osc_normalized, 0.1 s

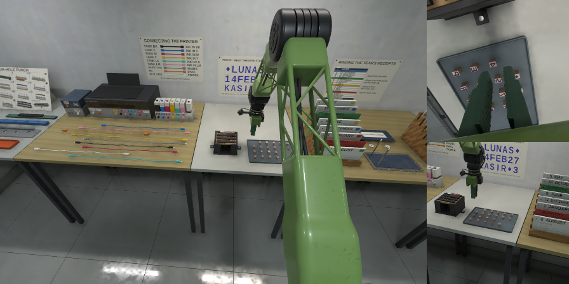R 934 47 100, 0 0 -100, 100 0 0, 17. Base. Camera 25 201 794, 76 5 -64, 7 -100 0

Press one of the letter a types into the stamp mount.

[-0.013, -0.142, -0.051, 0.000, 0.000, 0.000, 0.68, 0.000, 0.000, 0.000]
